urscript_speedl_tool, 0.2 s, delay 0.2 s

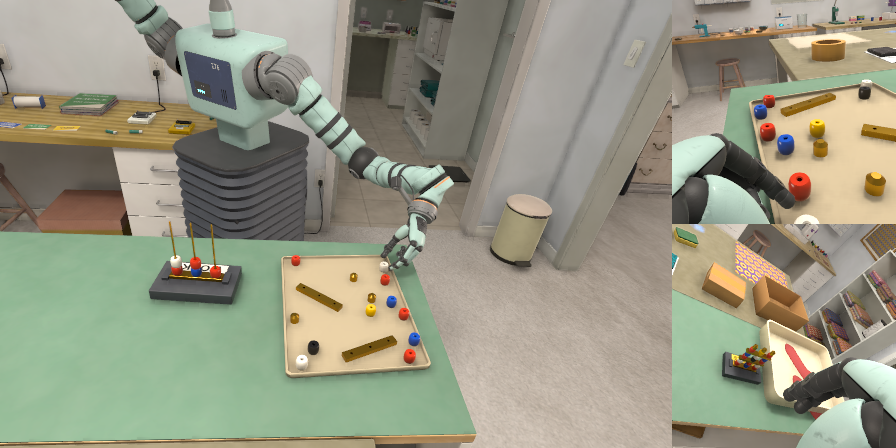R -503 62 917, 0 100 0, -56 0 -83, 81, tips 13 -10 103, 18 89 104, 3 90 105. L 158 505 676, -62 77 -17, -26 0 97, 19, tips 13 -18 105, 13 -61 106, 5 -37 62. Base. Camera 536, 5 53 85, 100 -9 0

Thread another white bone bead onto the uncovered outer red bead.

speedl(in_tool([0.000, 0.000, 0.000, 0.00, 0.00, 0.00]), a=5) # right
rq_move(0) # right
set_thumb([0.000, 0.000, 0.000]) # right
set_index([0.000, 0.000, 0.000]) # right
set_middle([0.000, 0.000, 0.000]) # right
speedl(in_tool([-0.006, -0.002, 0.007, 0.00, 0.00, 0.00]), a=5) # left
rq_move(232) # left
set_thumb([0.000, -0.011, 0.000]) # left
set_index([0.000, 0.015, 0.000]) # left
set_middle([0.000, 0.000, 0.000]) # left
set_base([0.000, 0.000, 0.00])
